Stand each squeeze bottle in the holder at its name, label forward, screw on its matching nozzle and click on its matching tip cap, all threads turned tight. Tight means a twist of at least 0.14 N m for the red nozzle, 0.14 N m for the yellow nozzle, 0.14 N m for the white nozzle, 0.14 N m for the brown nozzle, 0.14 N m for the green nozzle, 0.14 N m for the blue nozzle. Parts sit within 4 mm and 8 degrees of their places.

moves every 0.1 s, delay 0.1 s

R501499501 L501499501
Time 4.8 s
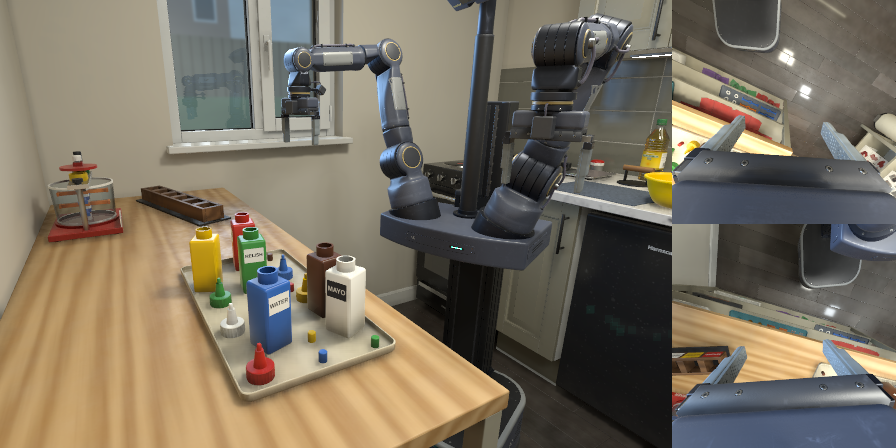C517 R471531570500600500576500435110e538467611 L589537434500600500576500435110e640469492

R501497501 L501497501
R501490501e500491500 L501490501e500491500
R501481501e500482500 L501481501e500482500
R501475501e500477500 L501475501e500477500
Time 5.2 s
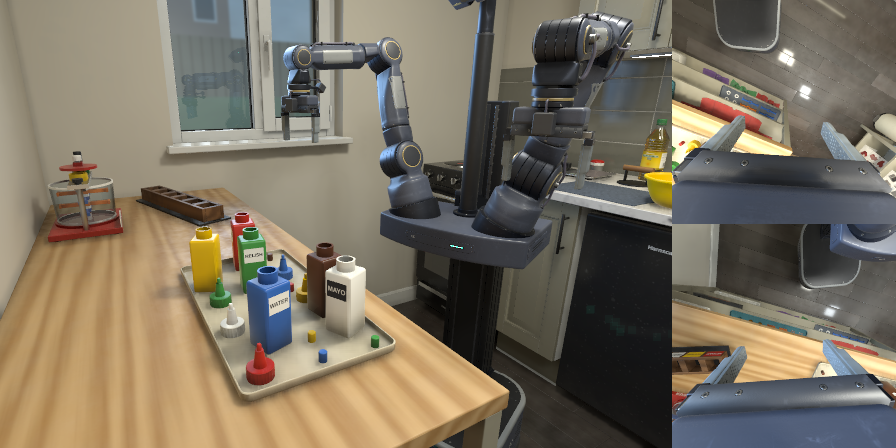C517 R471529570500600500576500435110e538466611 L589534434500600500576500435110e640468492

R501475501e500478500 L501475501e500478500
R501479500e500479500 L500478500e500479500
R501485500e500480500 L500485501e499481499
R501494501
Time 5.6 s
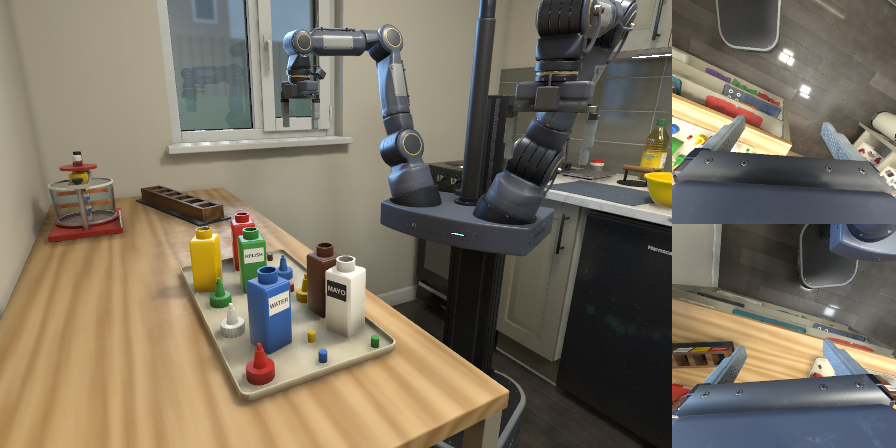C517 R471520570500600500576500435110e538457611 L588525434500600500576500435110e640459493

hold
hold
hold
hold
B500499502
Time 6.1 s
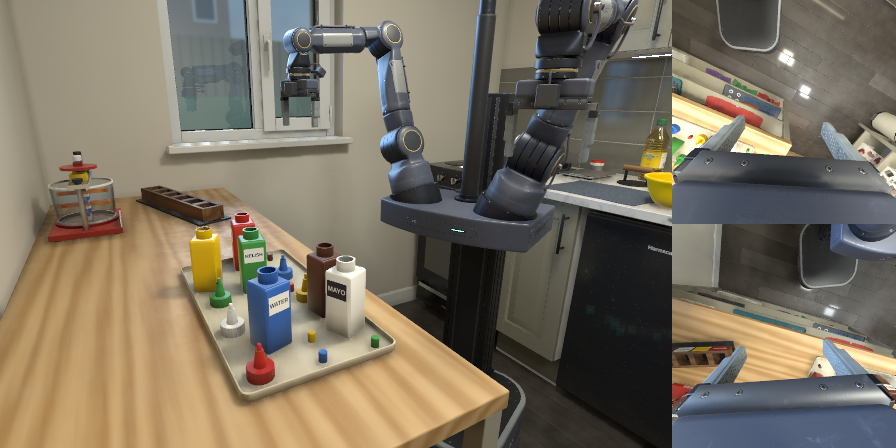C517 R471519570500600500576500435110e538454611 L588524435500600500576500435110e640456492

B502496509
B504490521
B507483535
B510477547
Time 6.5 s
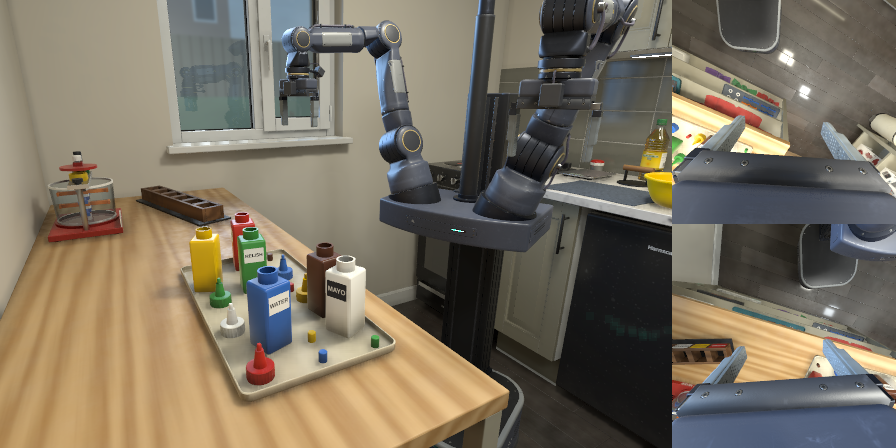C517 R470518568500600500578500437110e535454610 L591524435500600500578500437110e641456494

B513473557
L500499500 B515470566
B516466574
B517464579
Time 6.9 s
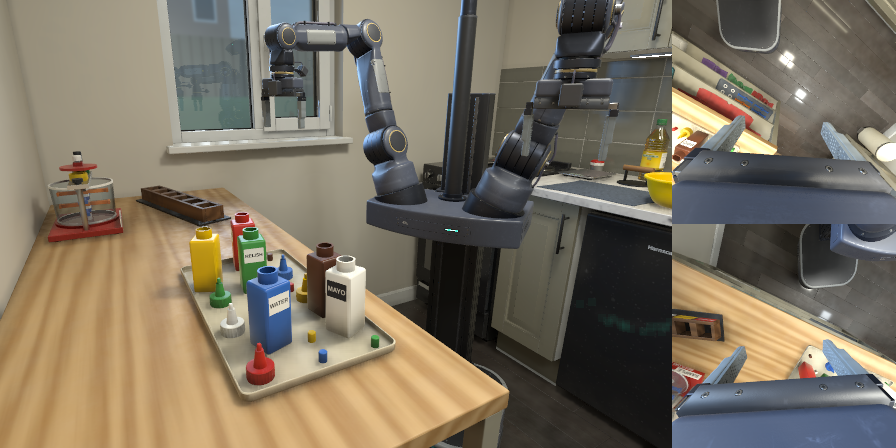C517 R461519553500600500585500448110e518454602 L598524437500600500585500448110e640456504

B518463580
B519462582
B518463581
B517465575
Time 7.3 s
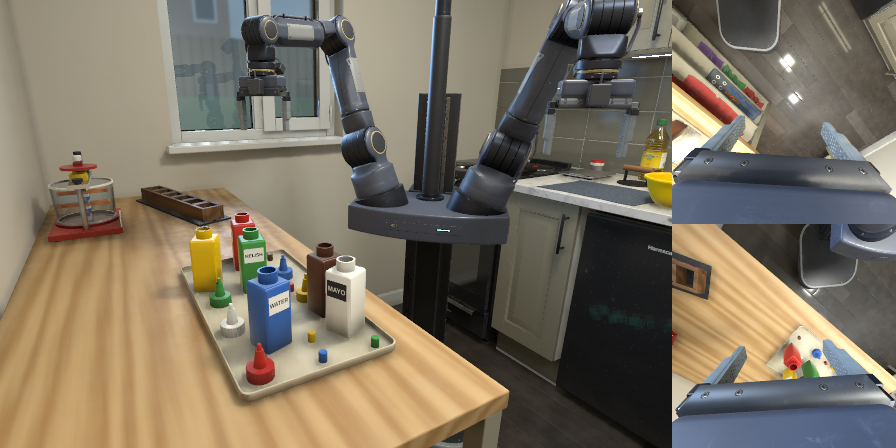C517 R451519523500600500596500471110e496454586 L613524445500600500596500471110e637456518

B515468570
B513472560
B510477550
B508482538
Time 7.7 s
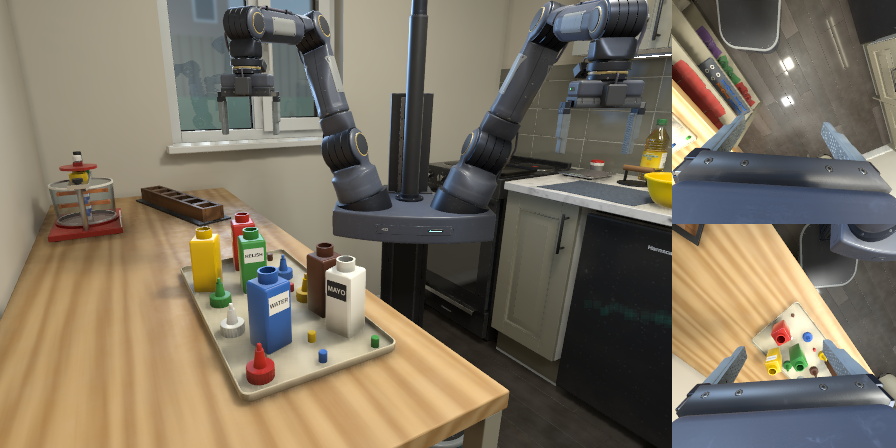C517 R448519497500600500600500491110e480454568 L622524453500600500600500491110e631456530

B505488526
B503494513
hold
hold
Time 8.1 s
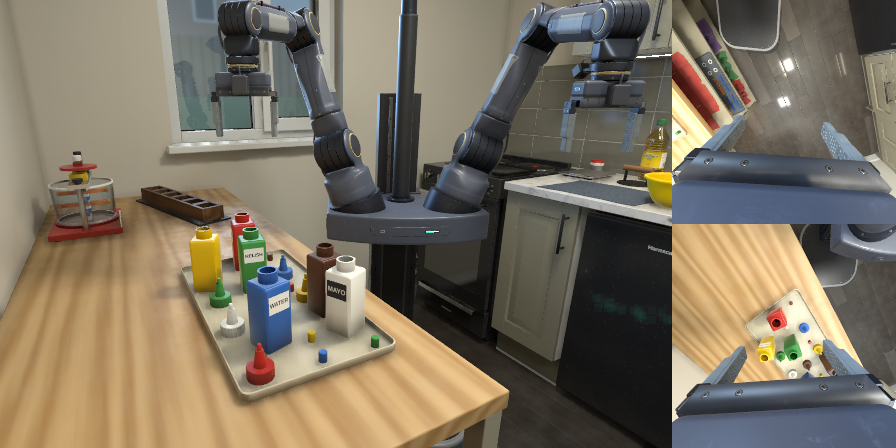C517 R448519487500600500600500499110e474454560 L625524457500600500600500499110e628456535

hold
hold
R500495497500499500460
R501490492500498500460
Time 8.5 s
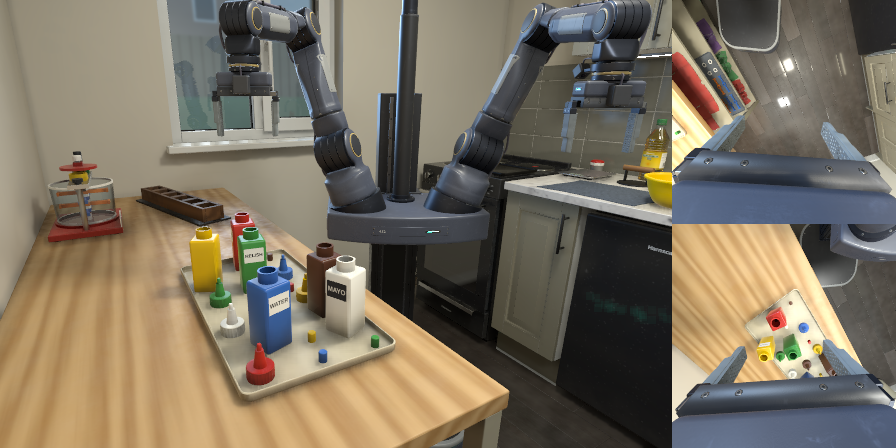C517 R449519487500600500600500499110e474454560 L626524457500600500600500499110e628456534

R502494478500494500460
R503502463500490500500
R506513448500486500460
R510519439499484500473
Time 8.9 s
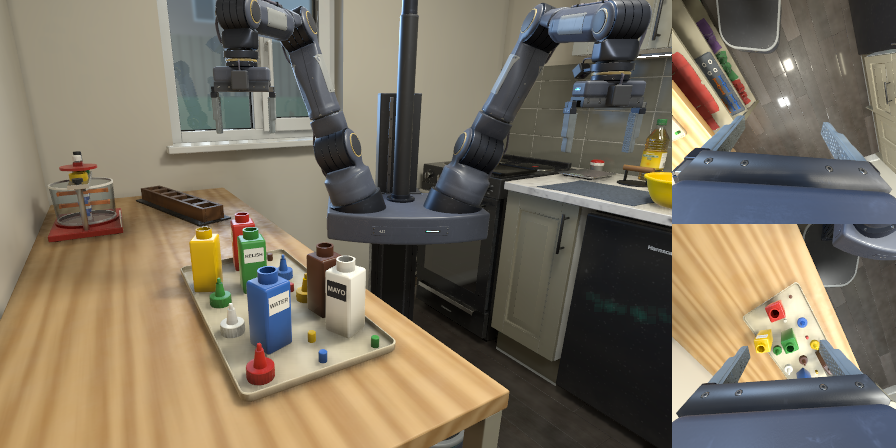C517 R449517478500600501600500506093e471455553 L626524457500600500600500499110e628456534

R515523437499483500500
R520524438499482500500
R528525442499481500500
R534525447499481500500
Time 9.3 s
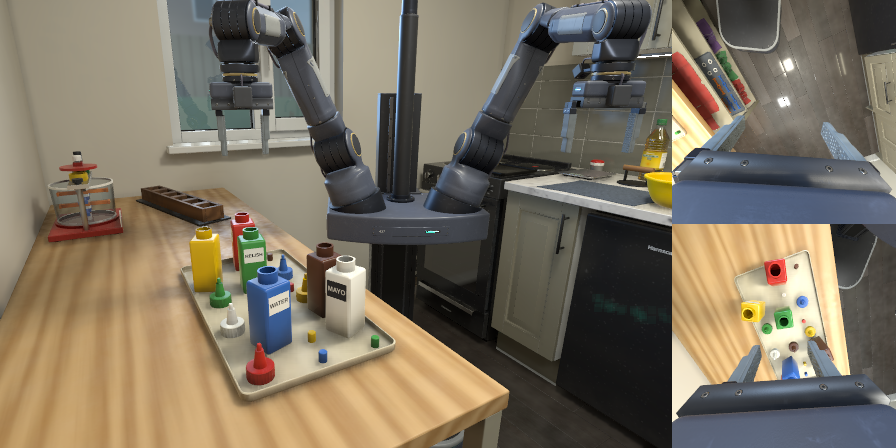C517 R454526452500600501595499530066e465460529 L625524457500600500600500499110e628456534

R542525452499480500500
R548525456499480500500
R553524462499481500500
R555523469499482500500
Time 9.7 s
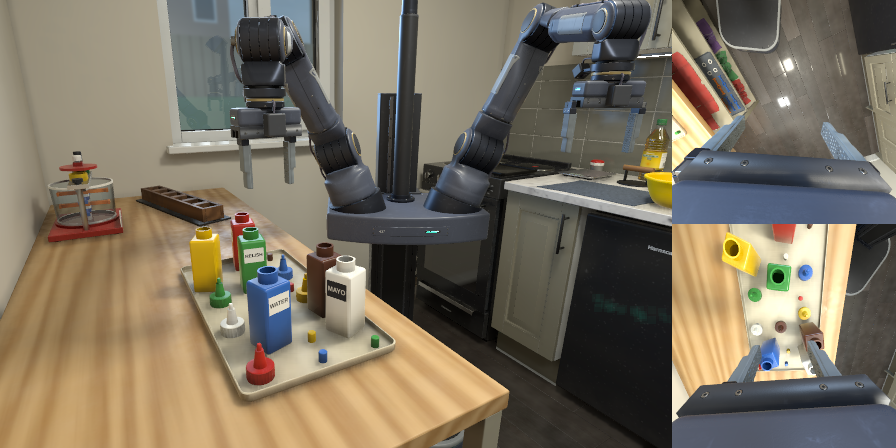C517 R467536433500600501585499552066e467469509 L625524457500600500600500499110e628456535

R557521475499483500500
R553519480499486500500
R544517486499489500500
R533517490500491500500
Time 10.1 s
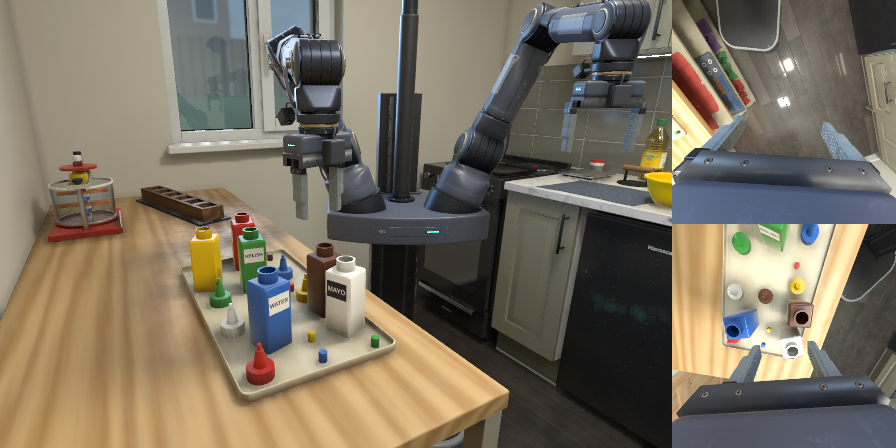C517 R492546419500600500568500573066e475476495 L626524457500600500600500499110e628456535

R520513494500494500500
R510510497
R503505500
hold
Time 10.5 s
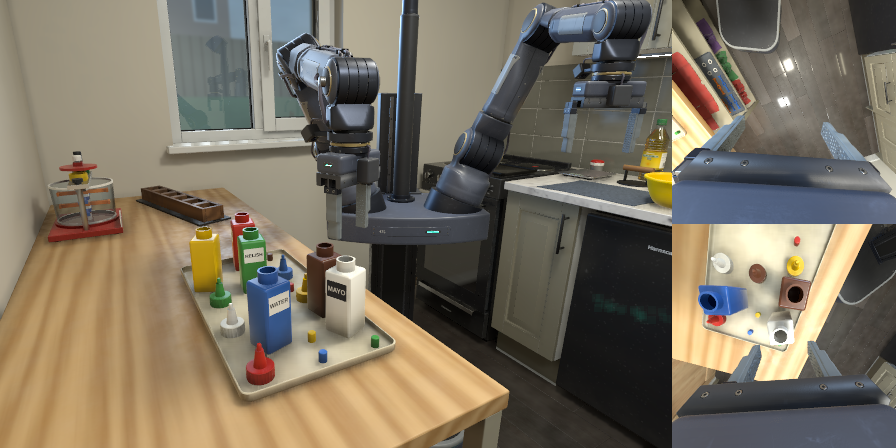C517 R502552415500600500561500579066e480480489 L626524457500600500600500499110e628456535

hold
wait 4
R500499502
hold
hold
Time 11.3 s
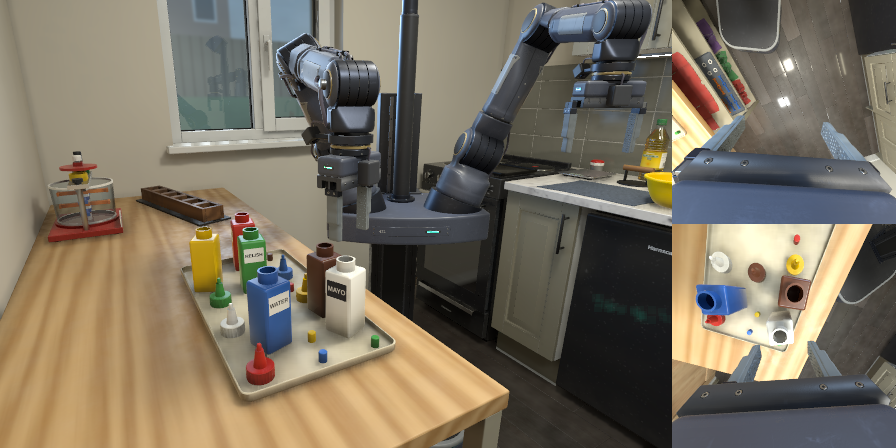C517 R502552416500600500561500579066e480480489 L626524457500600500600500499110e628456535

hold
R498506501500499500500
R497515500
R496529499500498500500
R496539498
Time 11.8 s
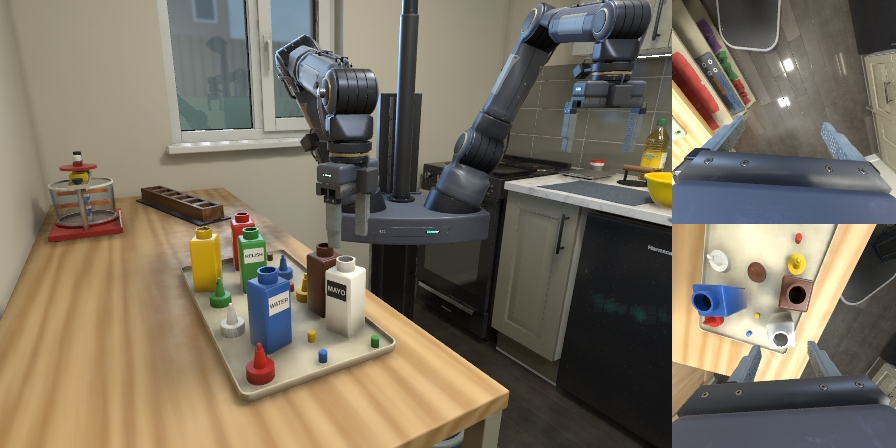C517 R502557415500600500560500580066e479481489 L626524457500600500600500499110e628456535

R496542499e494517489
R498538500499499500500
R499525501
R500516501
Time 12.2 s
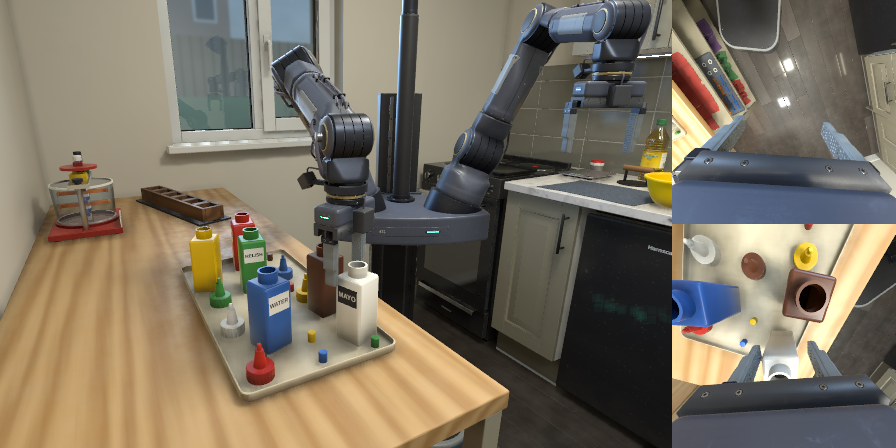C517 R501573415500600500559500581066e477487485 L626524457500600500600500499110e628456535

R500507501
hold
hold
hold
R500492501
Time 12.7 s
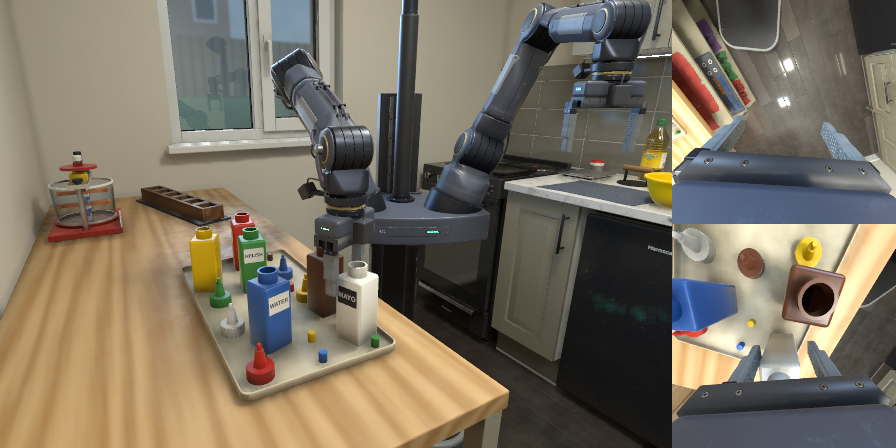C517 R501576415500600500559500581066e477488484 L626524457500600500600500499110e628456535

R500483501
R500469501
R500458501
R500457501
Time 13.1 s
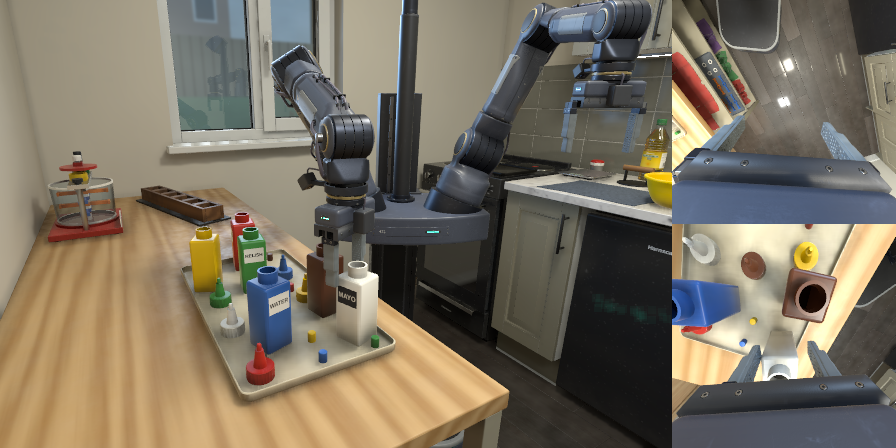C517 R501570415500600500559500581066e477486486 L626524457500600500600500499110e628456535

R500461501
R500473501
R499482501
R499493502
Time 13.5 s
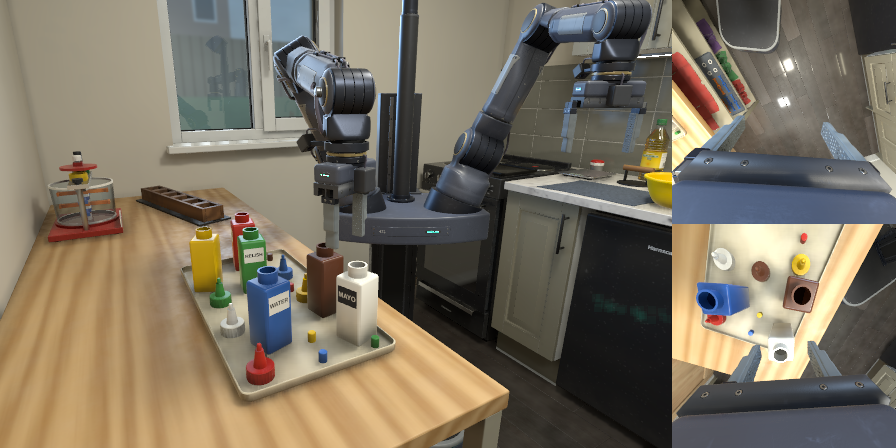C517 R501554414500600499559500581066e478481489 L626524457500600500600500499110e628456535

R500497501
R500499501
hold
R500500501
R501503499500501500500
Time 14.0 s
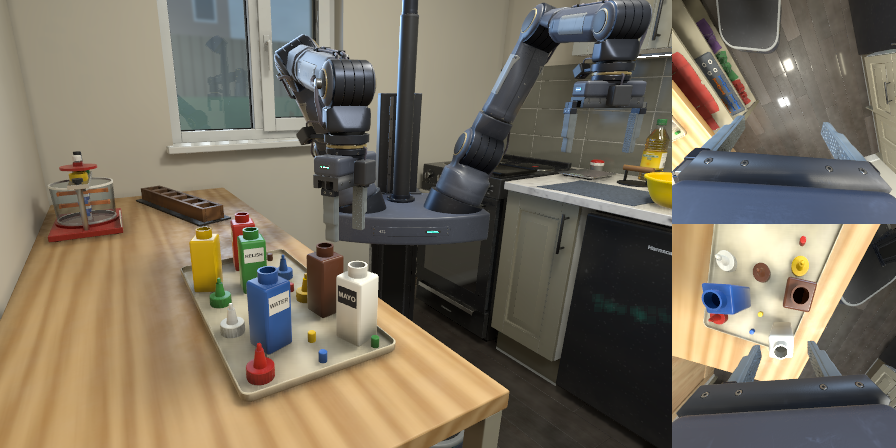C517 R501552415500600500559500581066e479481489 L626524457500600500600500499110e628456535

R503508496500503500500
R507518491500505500500
R510526488500506500500
R510534489500505500500
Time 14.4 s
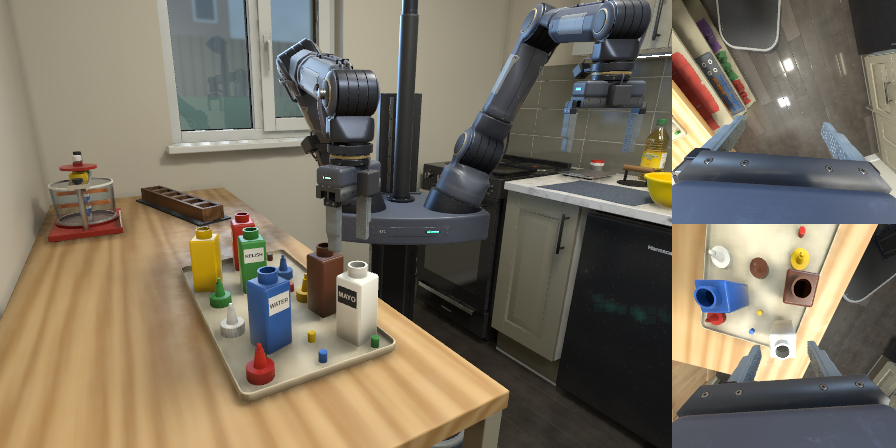C517 R503557412500600500563500578066e480483487 L626524457500600500600500499110e628456535

R507536492500504500500
R503533496
R501528499
R500519501
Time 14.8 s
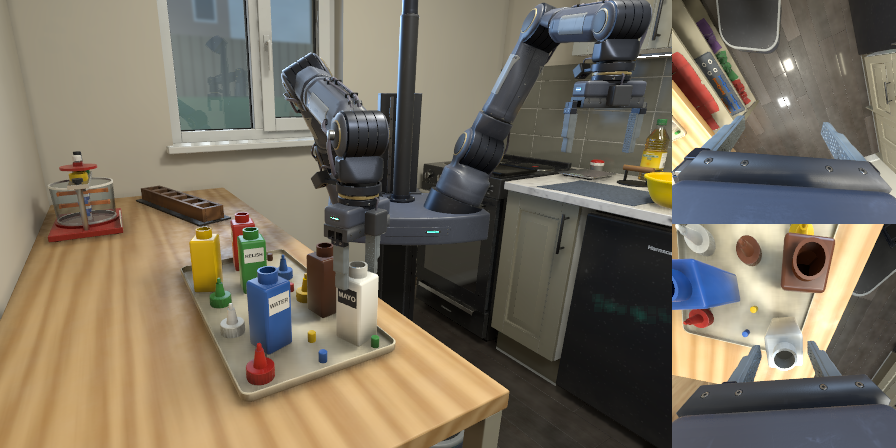C517 R505570408500600500566500575066e483490481 L626524457500600500600500499110e628456535

R500510501
R500504501
hold
hold
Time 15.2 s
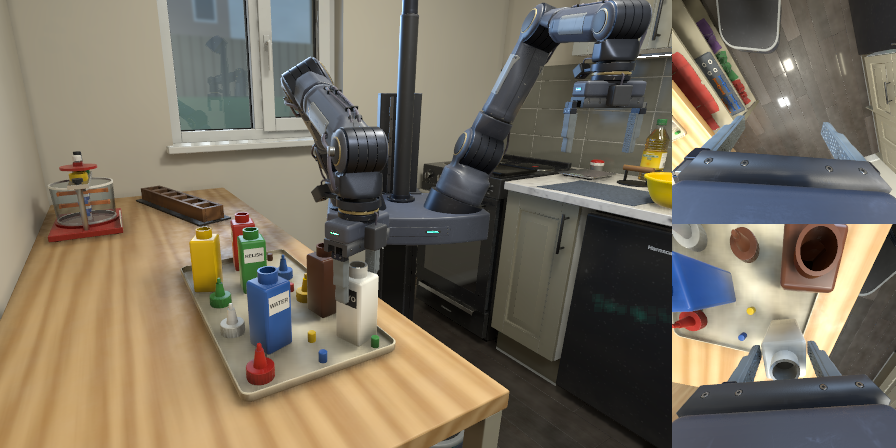C517 R505576408500600500566500575066e483493480 L626524457500600500600500499110e628456535

hold
R500499501500500500481
hold
hold
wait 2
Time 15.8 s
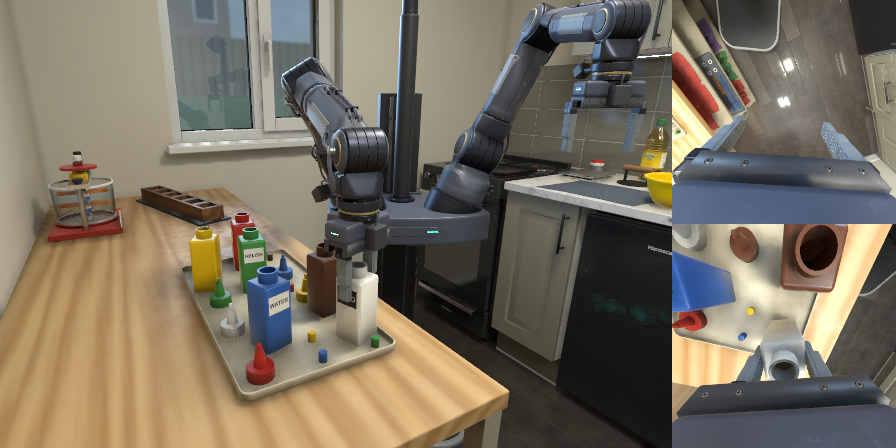C517 R505576408500600500566500575052e483493480 L626524457500600500600500499110e628456535

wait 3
R500492502
R500483502
R500467501
R499454501
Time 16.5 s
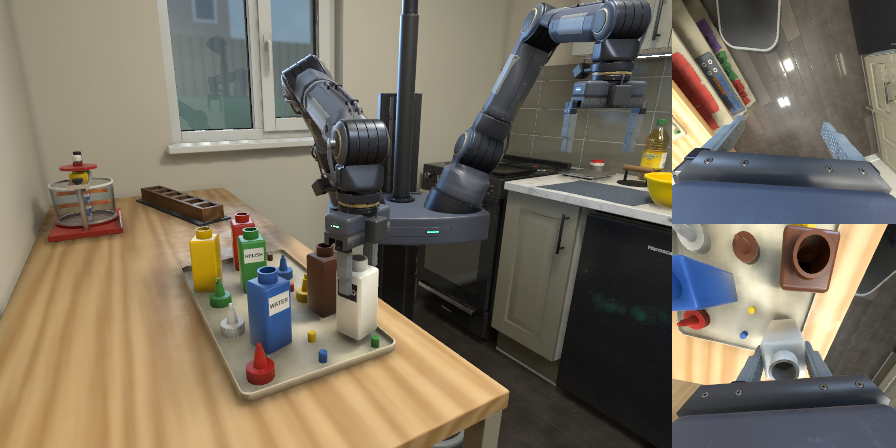C517 R505572409500600500566500575052e483491480 L626524457500600500600500499110e628456535

R496443502500502500500
R491437504500503500500
R480446508500506500500
R469461512500510500500
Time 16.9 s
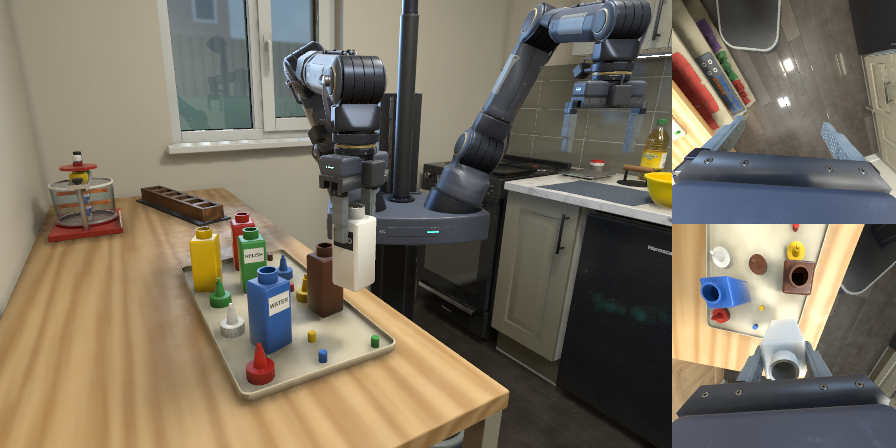C517 R503549409500600500568500573052e484485485 L626524457500600500600500499110e628456535

R456473516500514500500e476486518
R450482520500516500500
R444489525500518500500
R440495529500521500500
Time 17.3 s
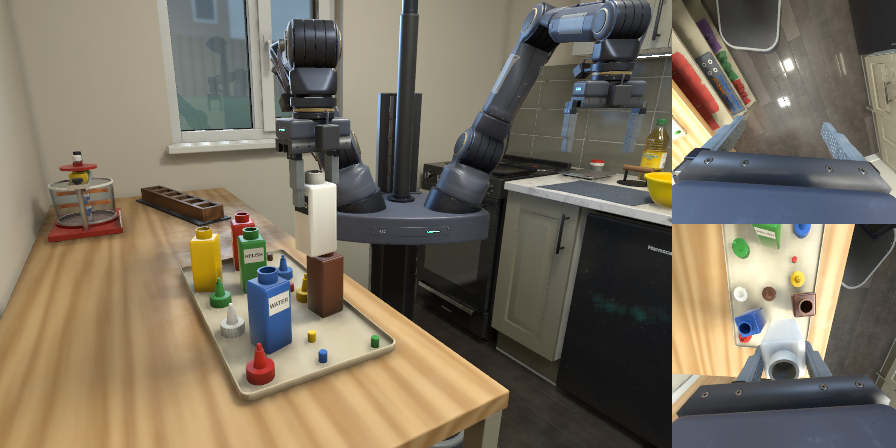C517 R485538416500600500582500558052e476478493 L626524457500600500600500499110e628456535

R440499531500522500500
R438500533500523500500
R440500534500522500500
R438499536501523500500
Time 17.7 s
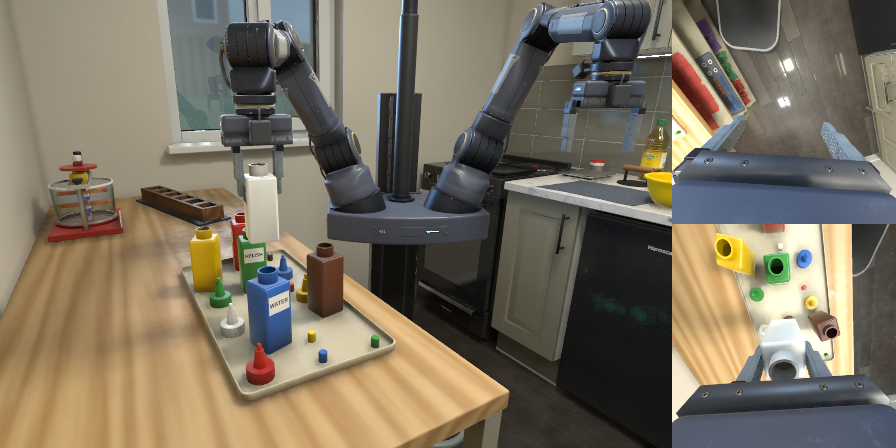C517 R461538429500600500595500530052e466471506 L626524457500600500600500499110e628456535

R440499537501524500500
R441499539500524500500
R443499541500524500500
R445499543500524500500
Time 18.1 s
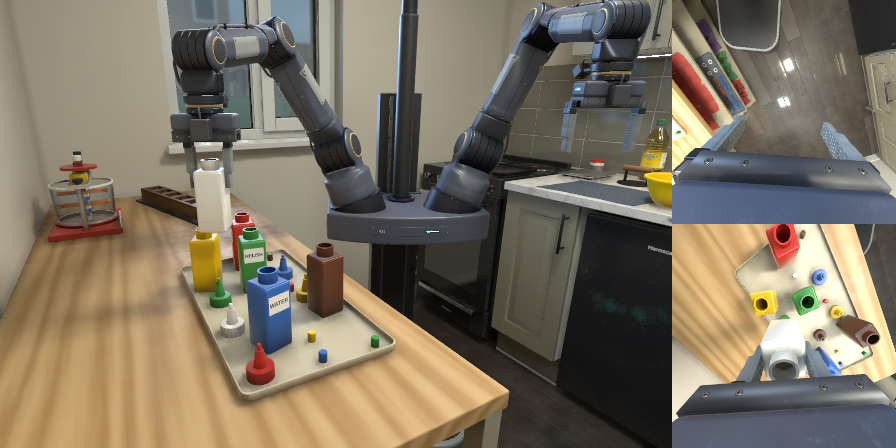C517 R436538445501600500600499496052e460467518 L625524457500600500600500499110e628456535

R447500544500524500500
R448501547500525501500
R449502549500525501500
R452504551501525500500
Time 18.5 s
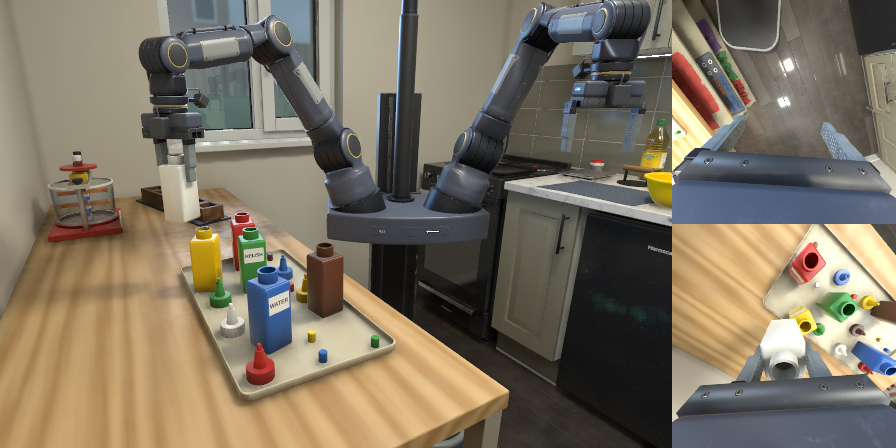C517 R415539464500600500592500462052e457465527 L625524457500600500600500499110e628456535

R455506554501525500500
R460507555500524500500
R463507558500525501500
R466507561500525501500
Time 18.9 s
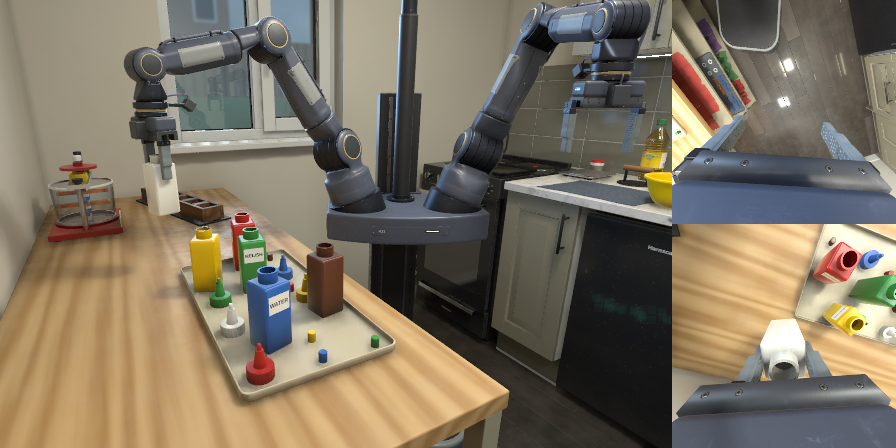C517 R399541483501600500576500435052e456464533 L625524457500600500600500499110e628456534

R469507562500525500500
R470507564500525500500
R470507562500525500500
R470507563500525501500
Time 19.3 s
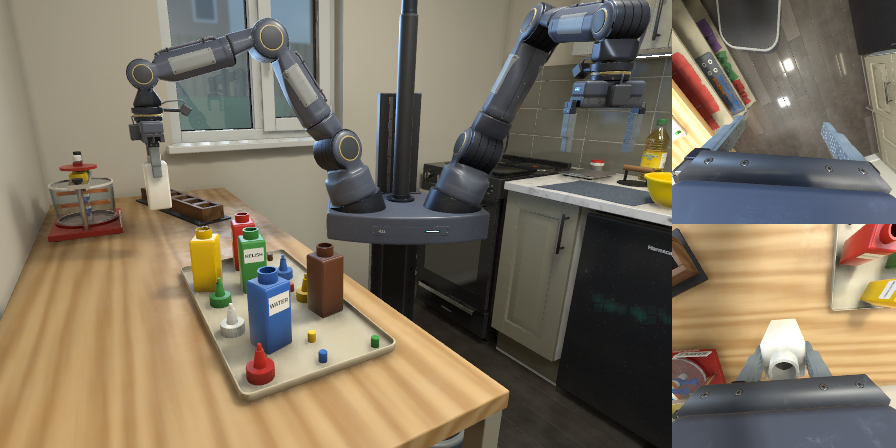C517 R384545511500600500545500410052e455464538 L625524457500600500600500499110e628456534

R472507563500524500500
R474507566501524500500
R477507566501524500500
R480507567500524501500
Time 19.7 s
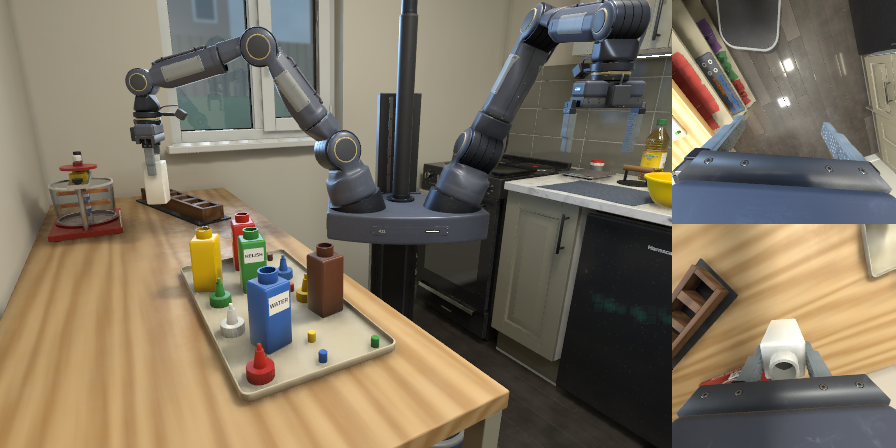C517 R373548538501600500511500401052e449467541 L625524457500600500600500499110e628456534

R484506568500523501500
R487506569500523500500e481515518
R489506569500522500500
R491507571500523500500
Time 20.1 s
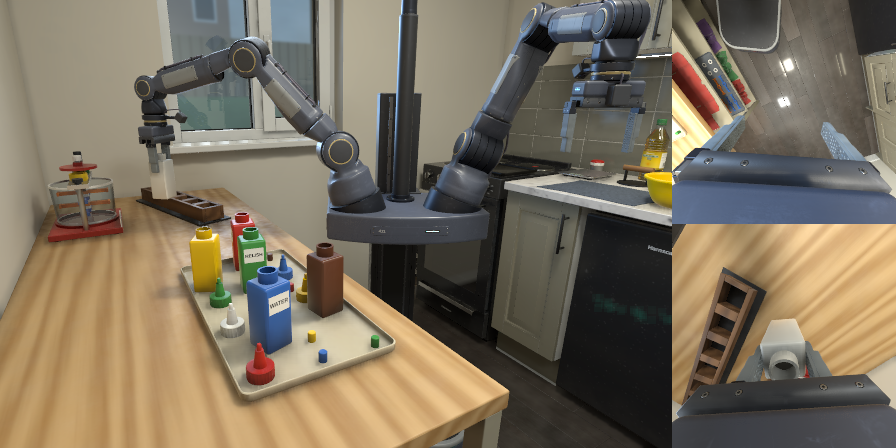C517 R367551565500600500478500402052e442473546 L625524457500600500600500499110e628456534

R492507569500522501500
R493507569501522501500
R493506564501520500500
R494506557500518500500
